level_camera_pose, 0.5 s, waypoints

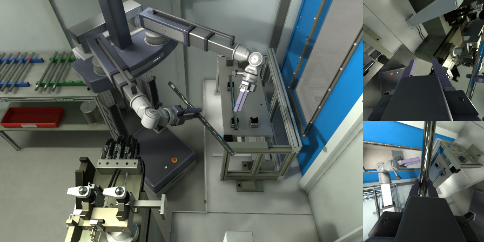R 19 857 711, 76 46 46, -40 89 -24, 22. L 215 931 789, -33 78 -54, -48 -63 -61, 46. Camera 1315, -5 79 62, 100 6 0
R505714428576546546460589476022 L554733447467578446452437439046

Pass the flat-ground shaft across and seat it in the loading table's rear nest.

R518714443554548569471588462000 L541716456458550424474413458046
